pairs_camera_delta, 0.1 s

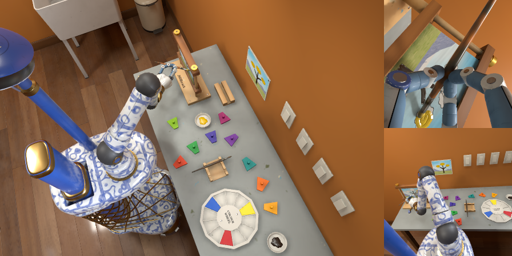R -101 -326 1612, 42 -79 45, -13 -54 -83, 4, tips 0 -14 145, 5 6 142, -5 6 142. Base. Camera 2285, -8 -43 -90

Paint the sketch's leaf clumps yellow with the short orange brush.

position x=-3 y=-5 z=+3 rotation rx=-0.1 ry=+0.0 rz=+0.0 grip=+2 thumb thumb_x=+0 thumb_y=+19 thumb_z=-11 index index_x=-17 index_y=-13 index_z=-15 middle middle_x=+17 middle_y=-13 middle_z=-14 | base forward=+0 left=+0 turn_left=+0.0
